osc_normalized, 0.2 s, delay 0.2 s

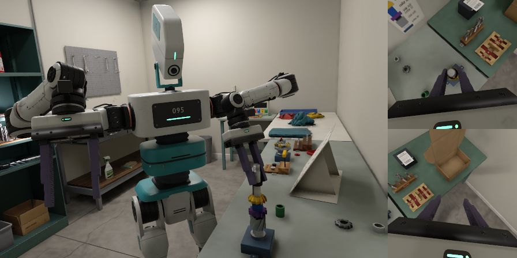R 570 -382 1121, 46 -7 -88, -14 -99 0, 72. L 481 121 1012, 44 3 -90, 7 -100 0, 33. Base. Camera 1089 -342 1325, -90 39 -19, 41 91 -7

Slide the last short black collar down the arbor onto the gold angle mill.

[0.000, 0.000, 0.000, 0.000, 0.000, 0.000, -0.13, -0.002, 0.001, -0.001, 0.004, -0.001, 0.223, 0.65, 0.000, 0.000, 0.000]
